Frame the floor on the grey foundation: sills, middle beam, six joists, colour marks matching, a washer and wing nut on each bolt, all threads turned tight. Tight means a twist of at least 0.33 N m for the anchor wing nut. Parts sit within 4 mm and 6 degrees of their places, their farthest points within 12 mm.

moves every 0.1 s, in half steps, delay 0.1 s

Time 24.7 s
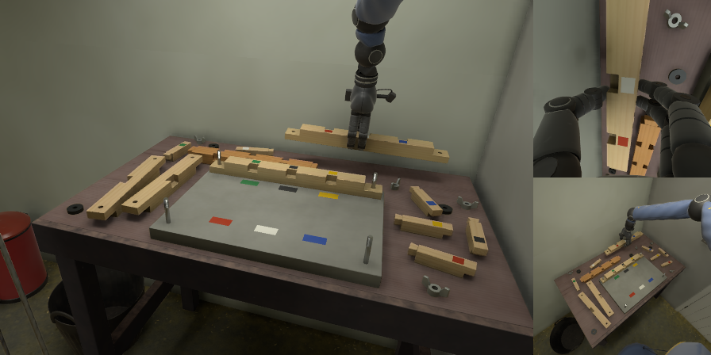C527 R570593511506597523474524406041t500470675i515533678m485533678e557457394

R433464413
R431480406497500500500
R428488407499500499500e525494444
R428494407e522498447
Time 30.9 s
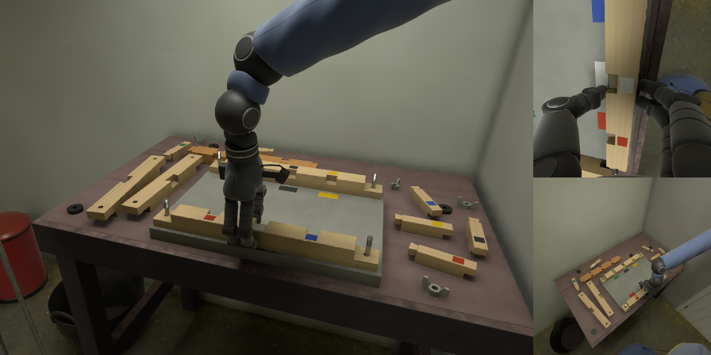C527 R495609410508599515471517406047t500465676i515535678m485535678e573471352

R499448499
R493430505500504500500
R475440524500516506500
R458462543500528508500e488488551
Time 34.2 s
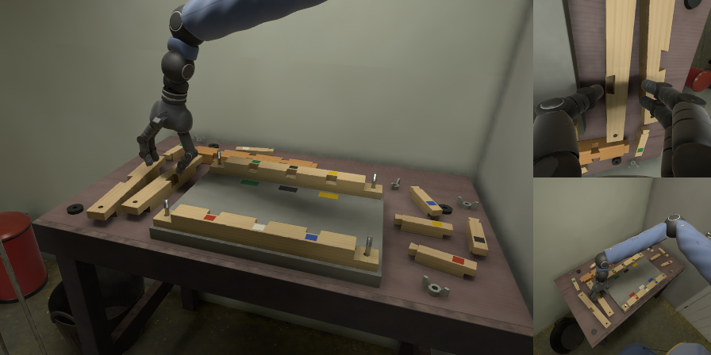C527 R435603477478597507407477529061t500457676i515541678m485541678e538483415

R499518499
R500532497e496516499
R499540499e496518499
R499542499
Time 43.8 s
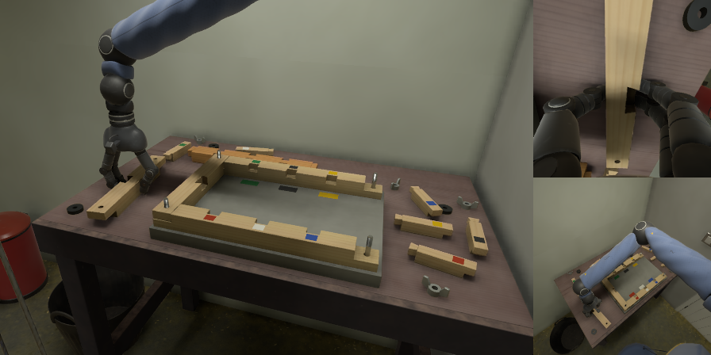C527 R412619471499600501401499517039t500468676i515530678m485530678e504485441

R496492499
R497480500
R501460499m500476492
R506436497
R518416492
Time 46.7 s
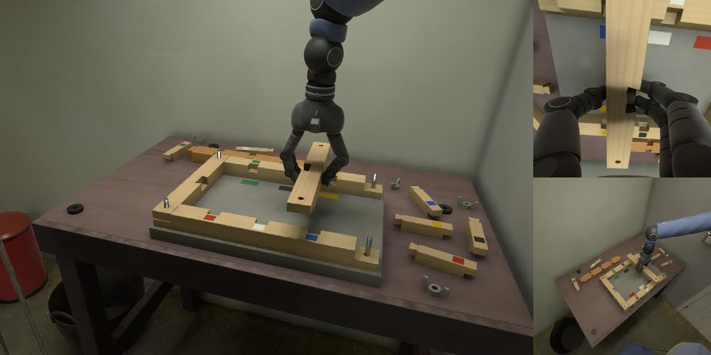C527 R532591437499600500403499526039t500469676i515530678m485530678e574457350

R585500473500502500500
R577502476e506500462
R571504479500502497500e504498466
R560506482500502497500e502504477
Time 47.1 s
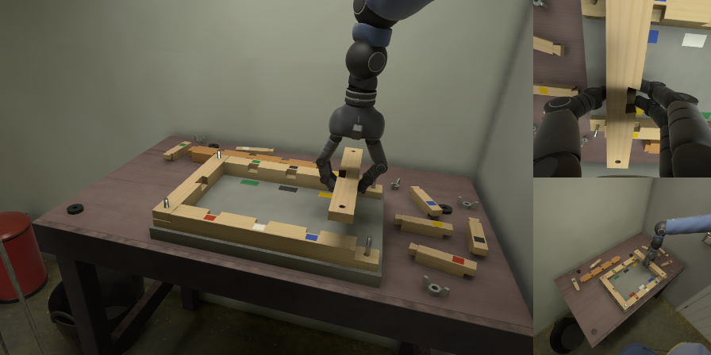C527 R550592432499600500404499527039t500469676i515530678m485530678e576458338

R552512482e502506477
R536512487e501502490
R519514491
R507506498
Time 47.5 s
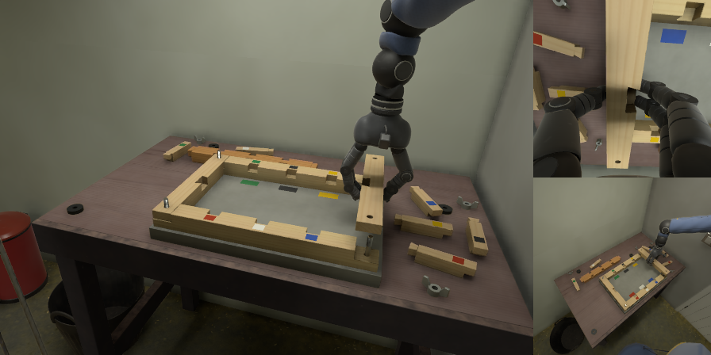C527 R562595428500600500404500528039t500469676i515530678m485530678e577458334

hold
hold
hold
hold
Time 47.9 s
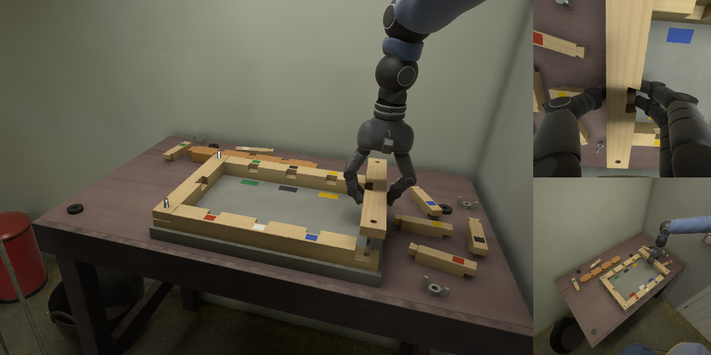C527 R563597428500600500404500528039t500469676i515530678m485530678e577459334

R499506499501502501500
R499514499
R499514499501500501500
R497508500
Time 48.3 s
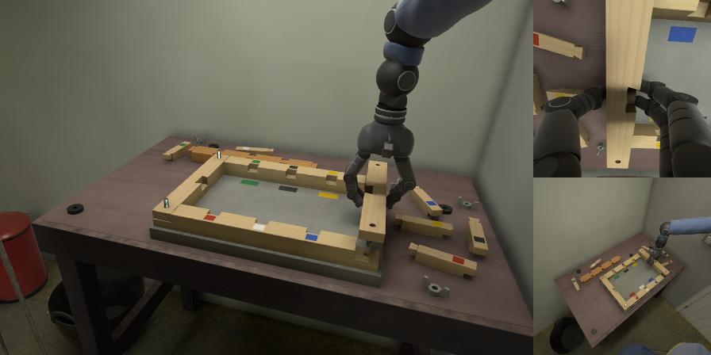C527 R563599428499600500404499529039t500469676i515530678m485530678e577459334

R496506499
R496506499
hold
hold
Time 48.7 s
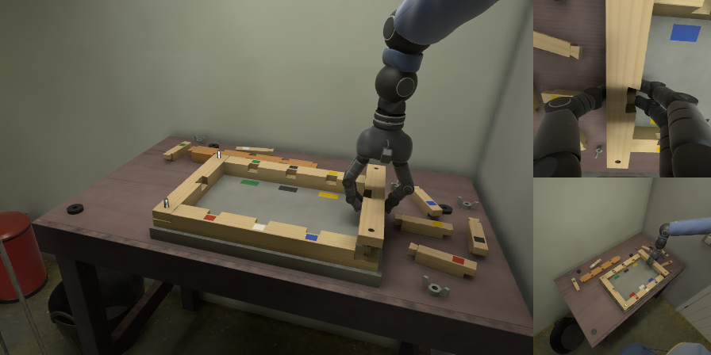C527 R563602429499600501404499528039t500469676i515530678m485530678e577460335

R499494499
hold
R499496499
R499502499
R499510499
R500514497
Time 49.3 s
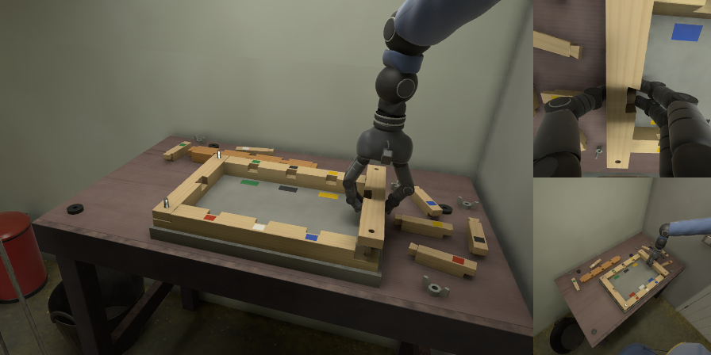C527 R563603429499600501404499528039t500469676i515530678m485530678e577461336

R498514496
R497512497
R497514497
R497516500
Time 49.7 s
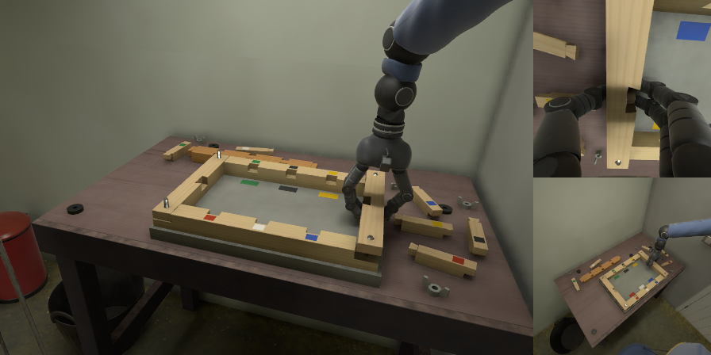C527 R563607428499600501404499528039t500469676i515531678m485530678e576462337

R496516499
R496512499
R497506500
R499502499
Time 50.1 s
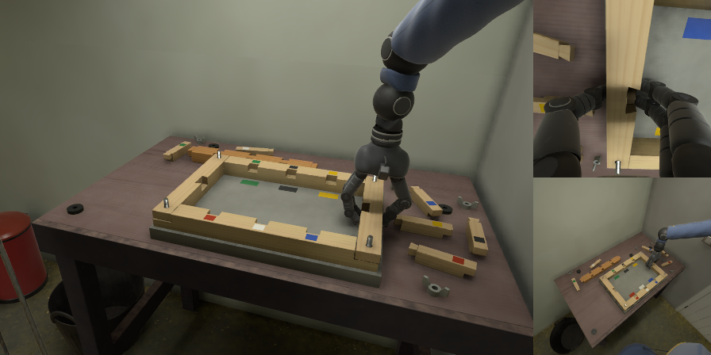C527 R563611428499600501404499528039t500469676i515531678m485530678e576463339

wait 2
Rt500515496i500487497m500487497
R499500499t500499500i500499500m500499500
R499498499t500498500i500501500m500501500
Rt500500499
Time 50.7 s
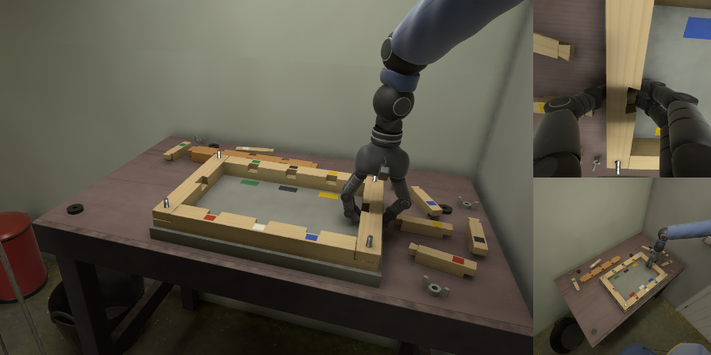C527 R563611428499600501404499528040t500468676i515531678m485531678e576464339

R499488499t500499500i500501500m500501500
R496474499t500498500i500502500m500502500e500488503
R492450503500502500500t500488501i500512500m500512500
R486430512500506500500t500482500i500515500m500515500
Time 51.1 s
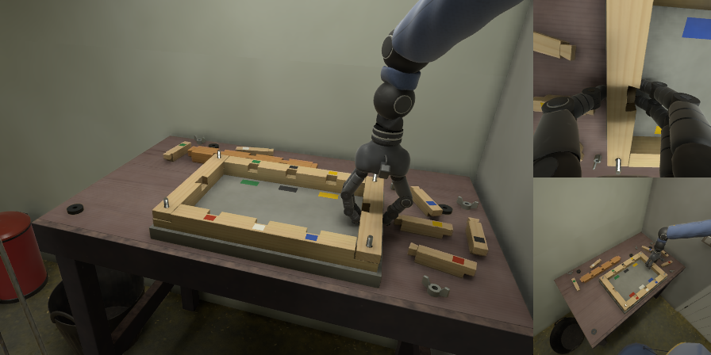C527 R563609429499600501404499528045t500466676i515533678m485533678e576463338

R467436532501518499500t500487500i500511500m500512500
R451450556501530499500t500495500m500505500
R439472572501536499500
R435488576503538500500
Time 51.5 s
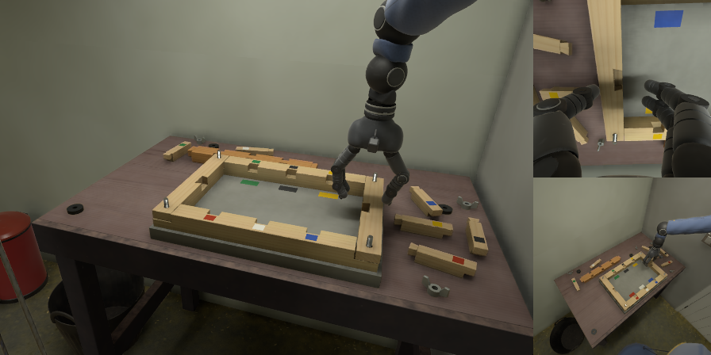C527 R558597435500600502408499540073t500451676i515546678m485547678e576459340

R435498573503538500500e485504578
R438498570503538500500
R436494572504536501500
R435494571504536501500
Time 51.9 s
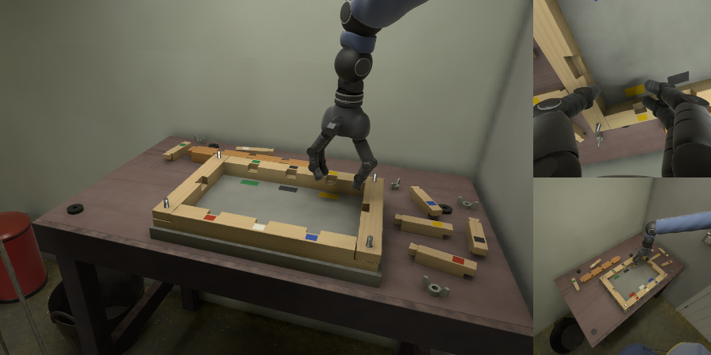C527 R545596451501600504423498563072t500452677i515546678m485547678e573460356

R436496572504538501500
R436496575504538501500
R436498572504538501500e469510578
R435496573504538501500e466510578
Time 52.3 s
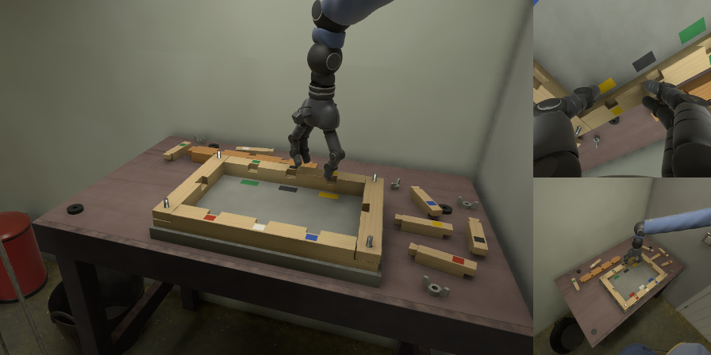C527 R532596466501600506442496582072t500452677i515546678m485547678e568463371

R435496573506538500500
R435498571504538501500
R438496570504538501500
R436496575506536503500
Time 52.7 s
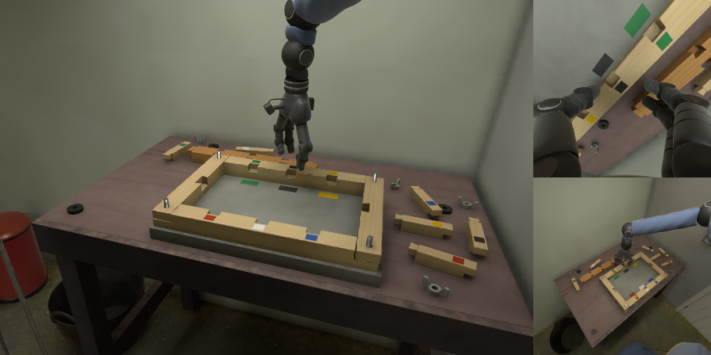C527 R519596482502600508467493594072t500452677i515546678m485547678e561466387

R436498572506536503500e457518567
R435500573506538503500e453520568
R436500572504538501500e449520570
R436506569504536501500e446526567
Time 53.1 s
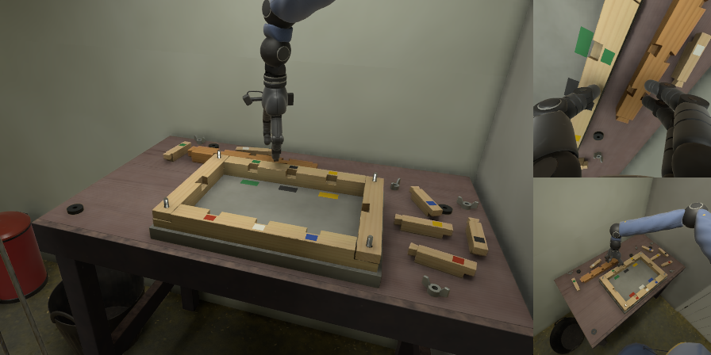C527 R507596498502599510494490599072t500452677i515546678m485547678e552469401

R440508567506534503500e450528557
R446514559506530503500e451528553
R457522547504524501500
R467524535504518501500
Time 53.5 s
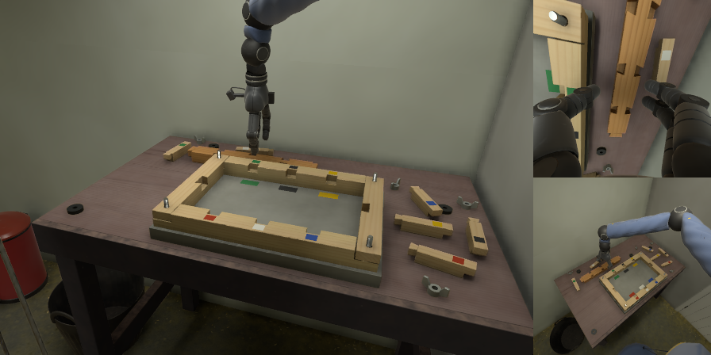C527 R495599512503599512519488597072t500452677i515546678m485547678e541474414

R481522518503512500500
R492518506
hold
hold
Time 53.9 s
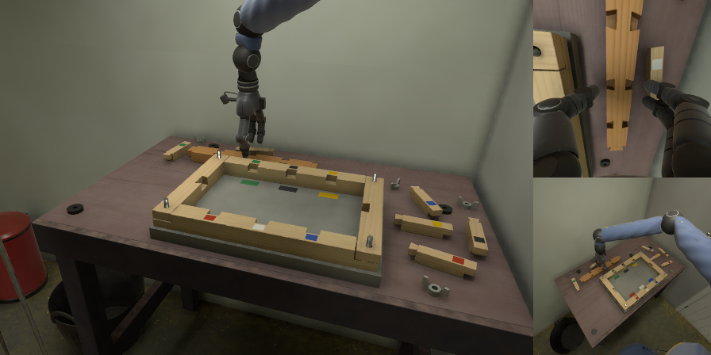C527 R491604517504599513528486595072t500452677i515546678m485547678e536478418

R496496499
hold
hold
hold
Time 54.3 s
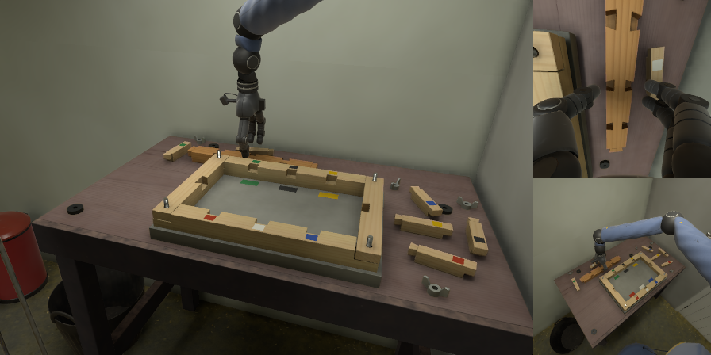C527 R490604517504599513528486595072t500452677i515546678m485547678e536478419

R500506497
R500516497
R500530497
R499538499
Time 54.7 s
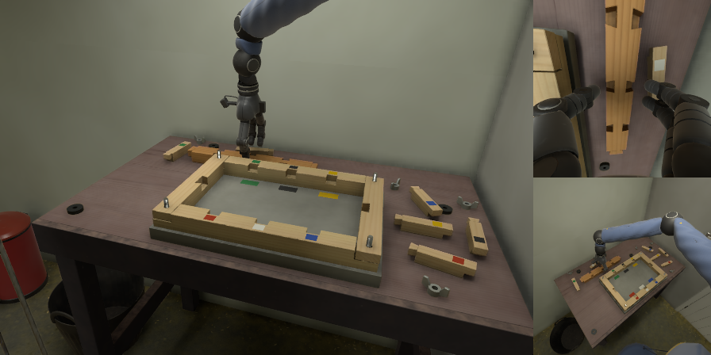C527 R491607517504599513528486595072t500452677i515546678m485547678e536479418

R497542497
R497538500t500504500i500496500m500496500
R499528499t500512500i500488500m500488500
R497516497t500512500i500488500m500488500e494510500
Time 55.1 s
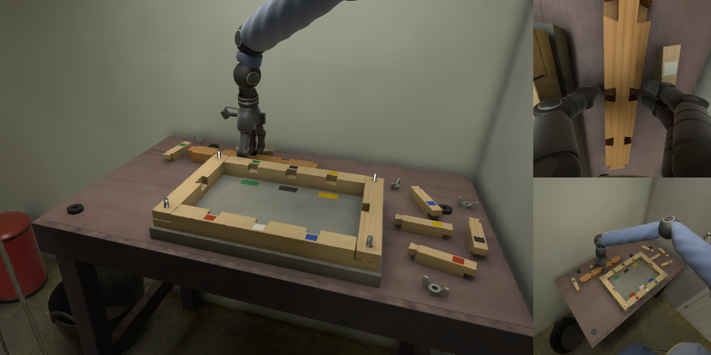C527 R491616518504599513528486595069t500454677i515545678m485545678e534485419

R499504499t500512500i500488500m500488500e496502502
Rt500503499i500498499m500497499
Rt500514496i500490497m500490497
Rt500525492i500481495m500481495
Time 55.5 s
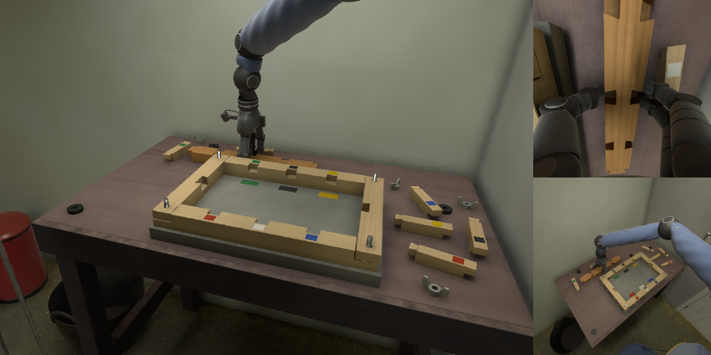C527 R491617517504599513528486595053t500461677i515537678m485537679e533485419

R499498499t500530490i500477494m500477494
R499488499m500478494
R499474499t500530490i500476493m500476493
R498448496
R500424489
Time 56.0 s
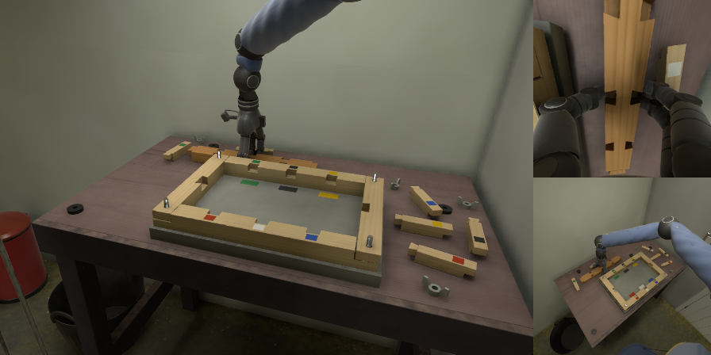C527 R491616517504599513528486595050t500463676i515536678m485536678e534485419

R503406473e532452480
R508402456e543448466
R514410437e552456450
R519428420e554464441
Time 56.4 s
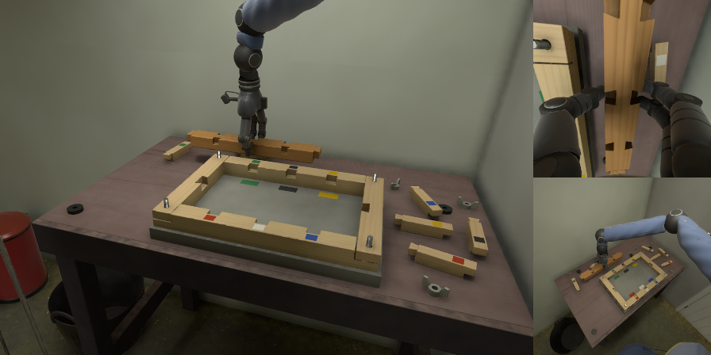C527 R492600513504599514528485595050t500463676i515536678m485536678e541476414

R523448407e558478428
R526462401499500501500e556482424
R527478394e554486421
R525488393e548494422
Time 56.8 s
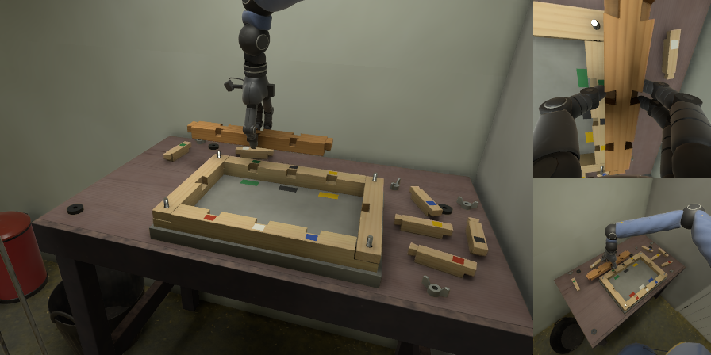C527 R497589495504599514528485595050t500463676i515536678m485536678e553469399

R526492396e546496418
R524494397e543500415
R523498401e538502418
R522500409e532498424
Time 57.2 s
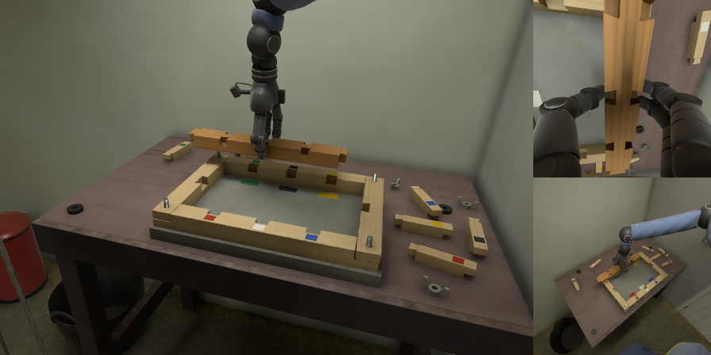C527 R503588473504599514528485595050t500463676i515536678m485535678e563468381

R521502416
R518504421
R516508430
R515512440
